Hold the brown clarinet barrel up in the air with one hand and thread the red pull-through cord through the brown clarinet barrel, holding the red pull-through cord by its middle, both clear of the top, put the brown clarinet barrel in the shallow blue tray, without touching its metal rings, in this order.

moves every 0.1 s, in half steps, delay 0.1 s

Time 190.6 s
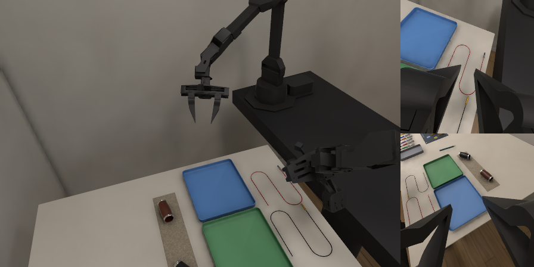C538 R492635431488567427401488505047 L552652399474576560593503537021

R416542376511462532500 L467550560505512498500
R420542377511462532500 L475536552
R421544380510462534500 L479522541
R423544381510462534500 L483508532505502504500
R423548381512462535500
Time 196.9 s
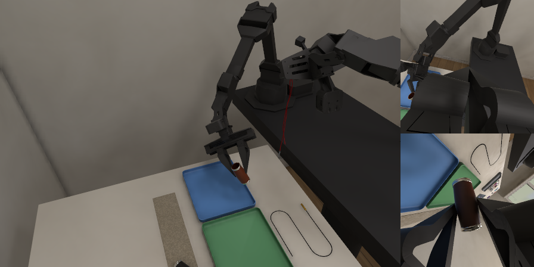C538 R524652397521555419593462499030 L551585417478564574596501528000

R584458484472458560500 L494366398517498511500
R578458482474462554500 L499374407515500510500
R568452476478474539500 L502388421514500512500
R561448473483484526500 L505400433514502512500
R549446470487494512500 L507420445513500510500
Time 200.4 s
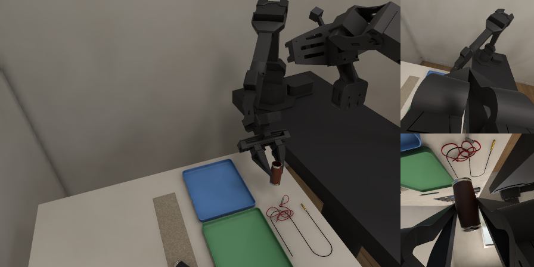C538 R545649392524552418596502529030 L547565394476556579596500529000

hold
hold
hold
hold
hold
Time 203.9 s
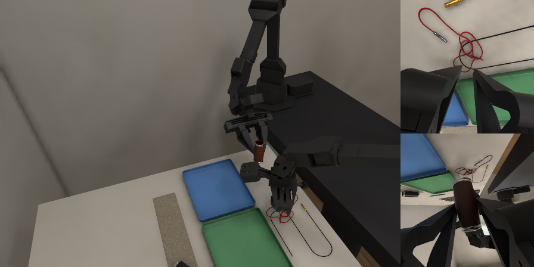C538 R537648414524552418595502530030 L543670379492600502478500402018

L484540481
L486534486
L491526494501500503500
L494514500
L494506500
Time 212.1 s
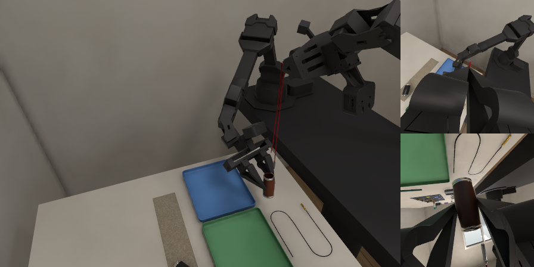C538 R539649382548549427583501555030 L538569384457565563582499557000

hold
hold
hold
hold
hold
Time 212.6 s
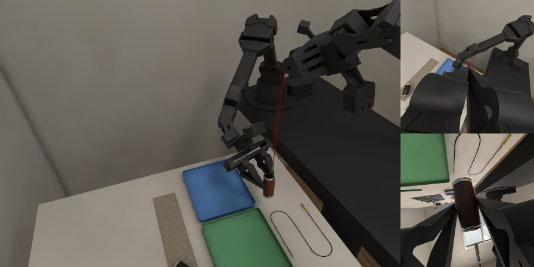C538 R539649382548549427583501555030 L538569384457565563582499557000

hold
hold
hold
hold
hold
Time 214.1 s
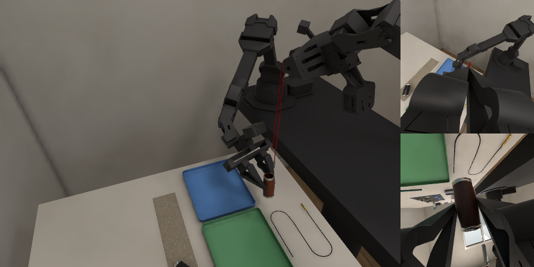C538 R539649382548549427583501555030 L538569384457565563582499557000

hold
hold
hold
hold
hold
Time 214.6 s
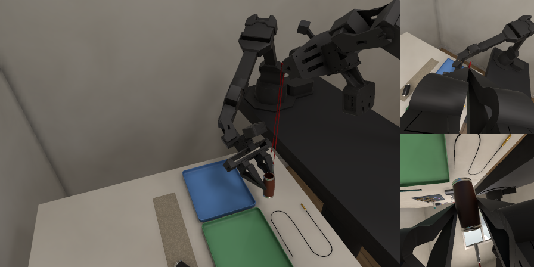C538 R539649382548549427583501555030 L538569384457565563582499557000

hold
hold
hold
hold
hold
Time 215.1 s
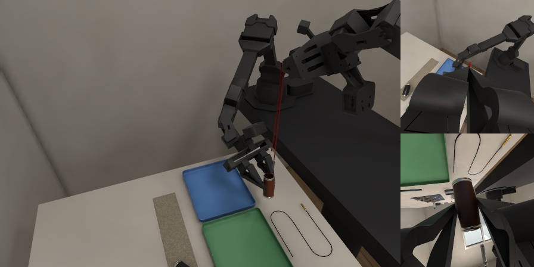C538 R539649382548549427583501555030 L538569384457565563582499557000

hold
hold
hold
hold
hold
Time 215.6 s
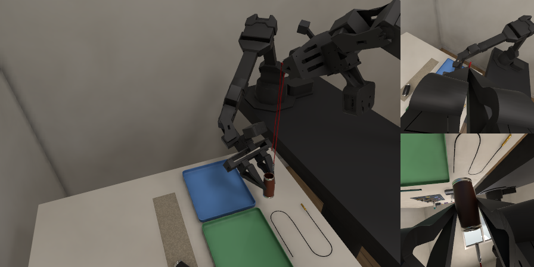C538 R539649382548549427583501555030 L538569384457565563582499557000

hold
hold
hold
hold
hold
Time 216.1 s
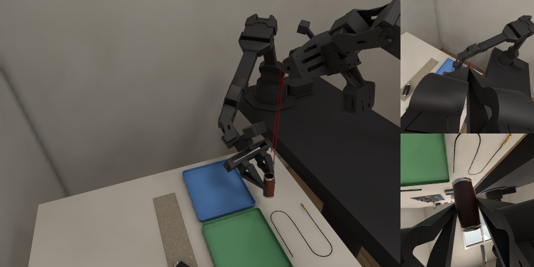C538 R539649381548549427583501556030 L538569384457565563582499557000

hold
hold
hold
hold
hold
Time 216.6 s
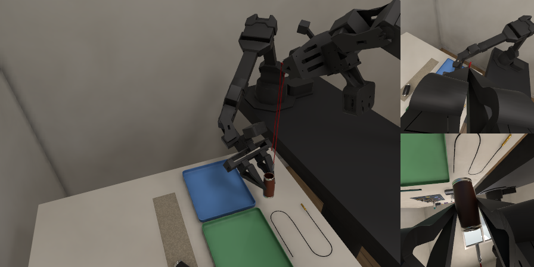C538 R539649381548549427583501556030 L538569384457565563582499557000

hold
hold
hold
hold
hold
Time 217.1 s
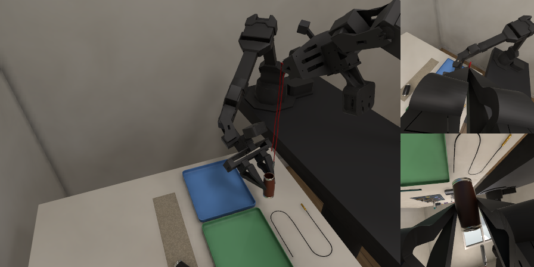C538 R539649381548549427583501556030 L538569384457565563582499557000

hold
hold
hold
hold
hold
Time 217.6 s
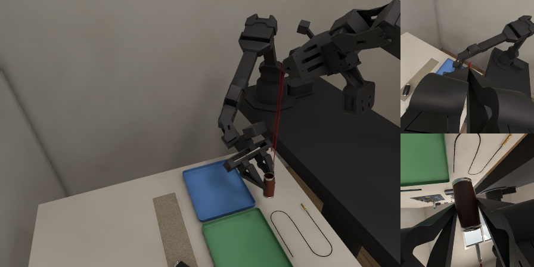C538 R539649381548549427583501556030 L538569384457565563582499557000

hold
hold
hold
hold
hold
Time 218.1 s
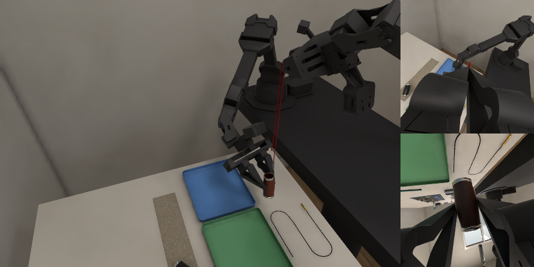C538 R539649381548549428583501556030 L538569384457565563582499557000

hold
hold
hold
hold
hold
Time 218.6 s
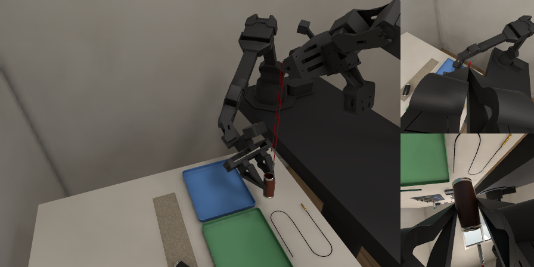C538 R539649381548549428583501556030 L538569384457565563582499557000

hold
hold
hold
hold
hold
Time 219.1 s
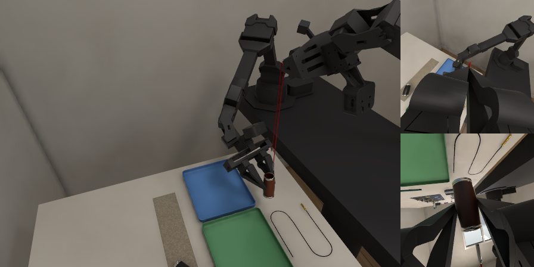C538 R539649381548549428583501556030 L538569384457565563582499557000

hold
hold
hold
hold
hold
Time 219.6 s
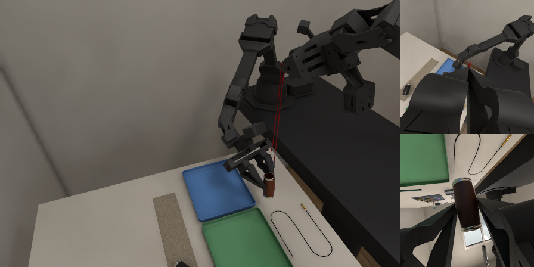C538 R539649381548549428583501556030 L538569384457565563582499557000

hold
hold
hold
hold
hold
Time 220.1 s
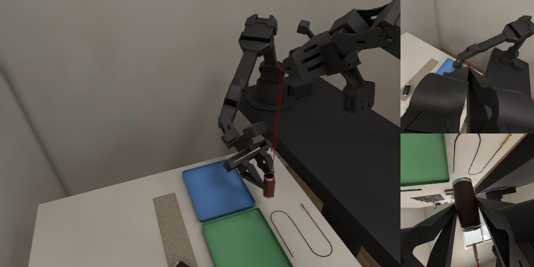C538 R539649381548549428583501556030 L538569384457565563582499557000

hold
hold
hold
hold
hold
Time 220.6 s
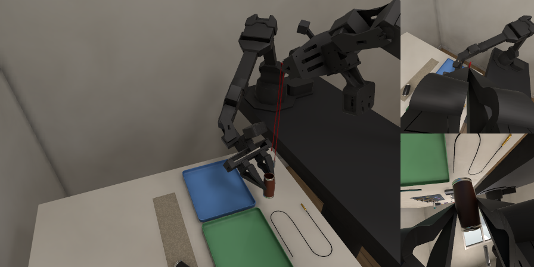C538 R539649381548549428583501556030 L538569384457565563582499557000

hold
hold
hold
hold
hold
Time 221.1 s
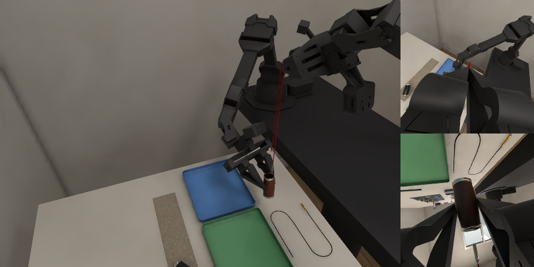C538 R539649381548549428583501556030 L538569384457565563582499557000

hold
hold
hold
hold
hold
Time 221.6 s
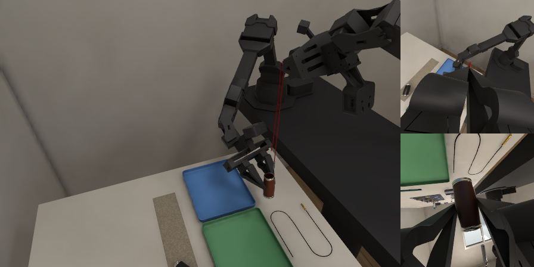C538 R539649381548549428583501556030 L537569384457565563582499557000

hold
R509462493493500501500
R513450494
R519440495
R521430496490500503500
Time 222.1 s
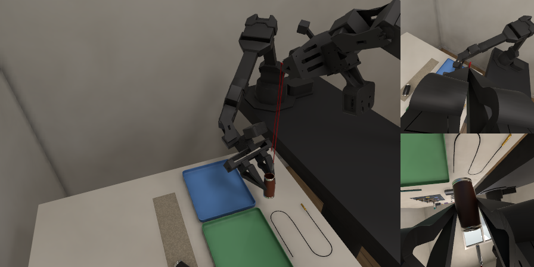C538 R540648381548549428583500555030 L537569384457565563582499557000

R520418493
R515412491488498504500
R508406490
R503400488
R494394489
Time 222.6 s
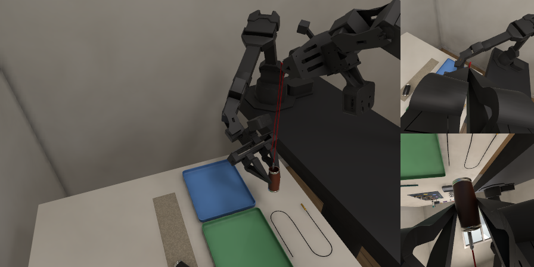C538 R541640381548549427583500556030 L537569384457565563582499557000

R487398495490500504500
R480414511
R471428529
R462438541491502505500
R461450549
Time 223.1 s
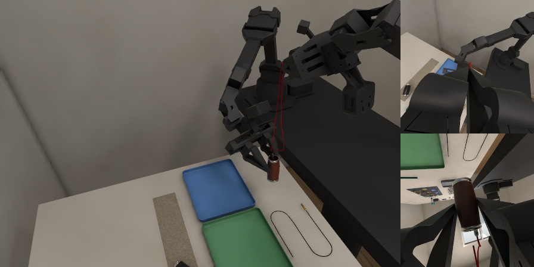C538 R539633384549549427583501556030 L537569384457565563582499557000

R468454541
R479456530
R488456519
hold
R496460505
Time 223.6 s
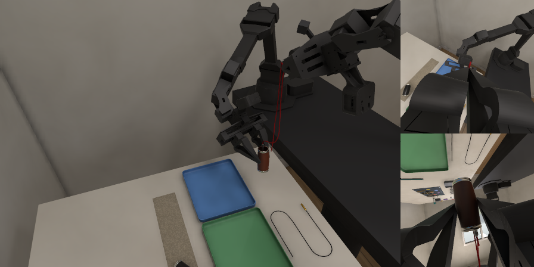C538 R535632389548549427583501556030 L537569384457565563582499557000

hold
hold
hold
hold
hold
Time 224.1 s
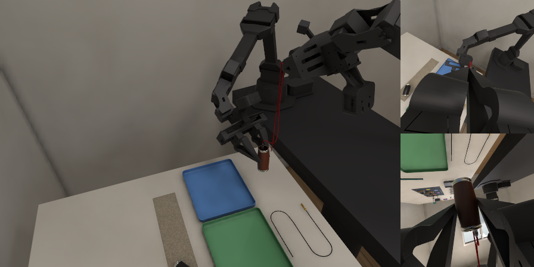C538 R535632389548549427583501556030 L537569384457565563582499557000

hold
hold
hold
hold
hold
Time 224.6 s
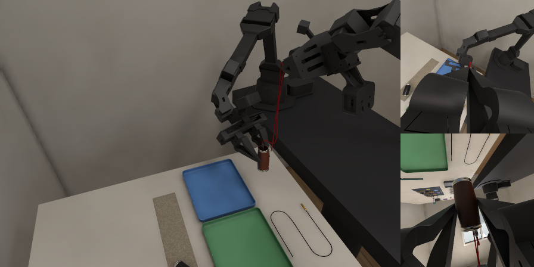C538 R535632389548549427583501556030 L537569384457565563582499557000

R502474486493500501500
R511486468
R521494448494502500500
R535502434
R540500432
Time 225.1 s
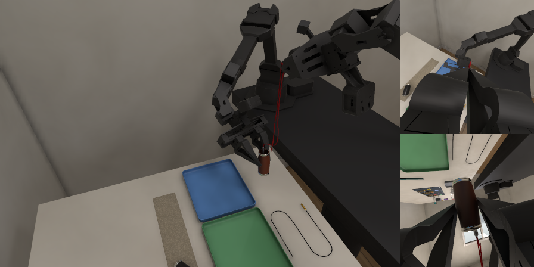C538 R537634385548549427584501555030 L537569384457565563582499557000

R535496439
R522496455
R511496472
R500498489496502500500
R494496500
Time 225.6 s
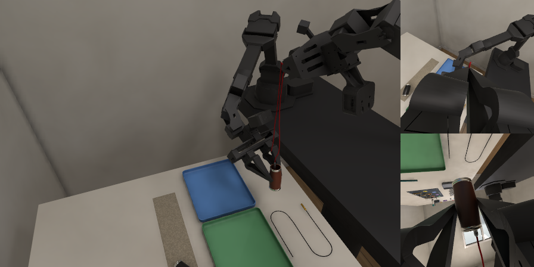C538 R541639378548549427583501555030 L537569384457565563582499557000

R493480508493502501500
R492468514493502501500
R488460513
R489452506490502503500
hold
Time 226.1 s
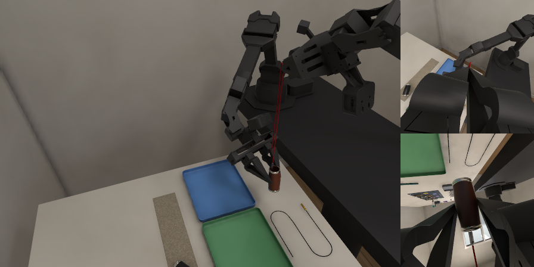C538 R541641380548549427584500555030 L537569384457565563582499557000

hold
hold
hold
hold
hold
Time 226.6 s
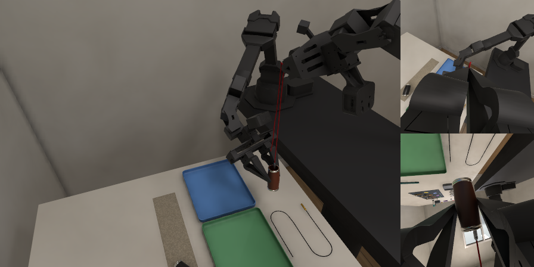C538 R541640380548549427584501555030 L537569384457565563582499557000

hold
hold
hold
hold
hold
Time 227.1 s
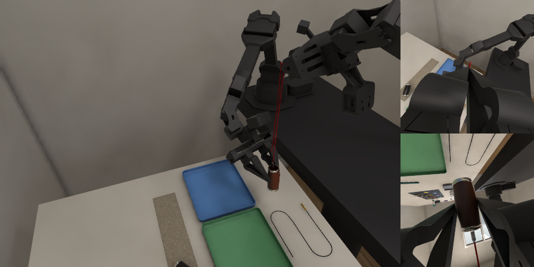C538 R541640380548549427584501555030 L537569384457565563582499557000

hold
hold
hold
hold
hold
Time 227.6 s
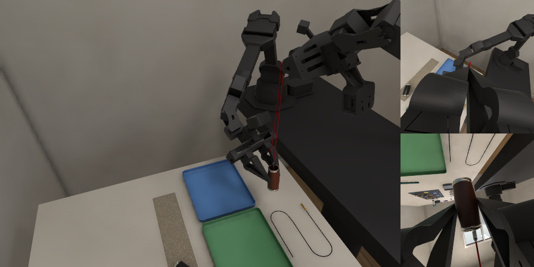C538 R541640380548549427584501555030 L537569384457565563582499557000

hold
hold
hold
R496454505
R497452507
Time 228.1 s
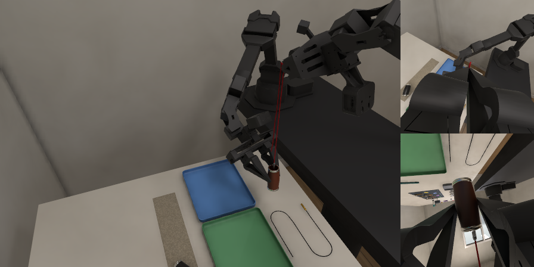C538 R541640380548549427584501555030 L537569384457565563582499557000

R495444507
R493436501490500503500
R492430499
R492426499
R491420496
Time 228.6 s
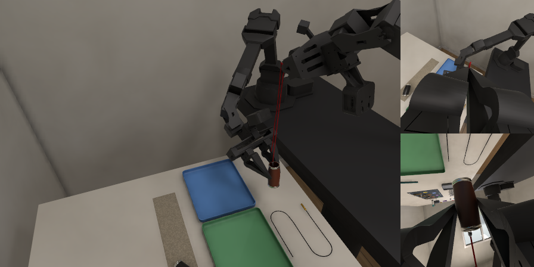C538 R541638381549549428583500556030 L537569384457565563582499557000

R489418500
R484426513
R479436526491500505500
R472444538
R467454545
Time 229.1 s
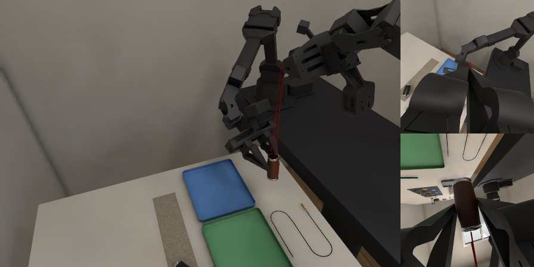C538 R539633384549549428583501556030 L537569384457565563582499557000

R471456540
R477456531
hold
R494460510
hold
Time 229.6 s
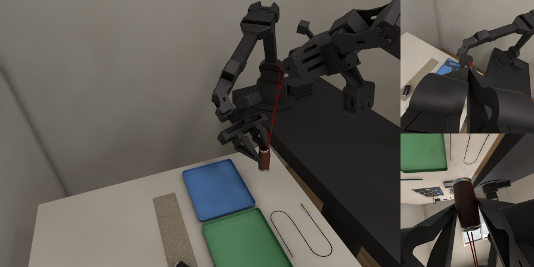C538 R536632389548549428583501556030 L537569384457565563582499557000

hold
hold
hold
hold
hold
